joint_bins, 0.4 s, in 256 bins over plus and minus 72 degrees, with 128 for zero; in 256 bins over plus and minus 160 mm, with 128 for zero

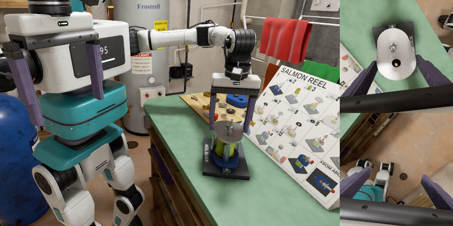R joints -7 136 40 122 -37 86 -130, 297 -226 290, 0 0 -100, 0 -100 0, 128. L joints 97 30 -90 84 -84 94 -12, 518 147 126, 0 0 -100, -92 -39 0, 95. Torso joints 382. Base. Camera 670 -462 476, -46 76 -45, 85 52 1

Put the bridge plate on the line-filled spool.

128 128 128 128 128 128 128 255 125 128 126 129 125 124 128 163 128 128 128 128
